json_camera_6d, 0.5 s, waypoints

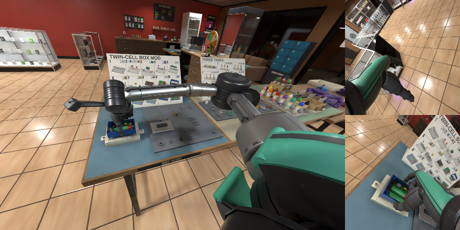R -213 44 477, -11 78 61, -33 -61 72, 43, tips 16 8 124, 15 87 126, 6 45 63, -10 43 56, -22 42 51. L -548 40 23, -9 80 59, 95 25 -20, 96, tips 15 12 123, 21 -106 124, 4 -106 125, -13 -107 122, -28 -104 102. Base. Head -40 30. Camera 394, 9 -80 -59
{"right": {"position": [-0.213, 0.044, 0.477], "rotation": [-0.938, 0.122, -0.324, -0.328, -0.610, 0.722], "gripper": 0.043, "thumb": [0.016, 0.008, 0.124], "index": [0.015, 0.087, 0.126], "middle": [0.006, 0.045, 0.063], "ring": [-0.010, 0.043, 0.056], "little": [-0.022, 0.042, 0.051]}, "left": {"position": [-0.548, 0.040, 0.023], "rotation": [0.307, -0.540, 0.784, 0.947, 0.255, -0.195], "gripper": 0.096, "thumb": [0.015, 0.012, 0.123], "index": [0.021, -0.106, 0.124], "middle": [0.004, -0.106, 0.125], "ring": [-0.013, -0.107, 0.122], "little": [-0.028, -0.104, 0.102]}, "base": [0.000, 0.000, 0.000], "head": [-0.704, 0.522]}

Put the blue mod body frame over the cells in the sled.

{"right": {"position": [-0.213, 0.050, 0.481], "rotation": [-0.938, 0.121, -0.324, -0.328, -0.610, 0.721], "gripper": 0.028, "thumb": [0.017, 0.027, 0.123], "index": [0.016, 0.068, 0.124], "middle": [0.006, 0.045, 0.063], "ring": [-0.010, 0.044, 0.055], "little": [-0.021, 0.041, 0.052]}, "left": {"position": [-0.548, 0.040, 0.022], "rotation": [0.307, -0.540, 0.784, 0.947, 0.255, -0.195], "gripper": 0.096, "thumb": [0.015, 0.012, 0.123], "index": [0.021, -0.106, 0.124], "middle": [0.004, -0.106, 0.125], "ring": [-0.013, -0.107, 0.122], "little": [-0.028, -0.104, 0.102]}, "base": [0.000, 0.000, 0.000], "head": [-0.703, 0.523]}
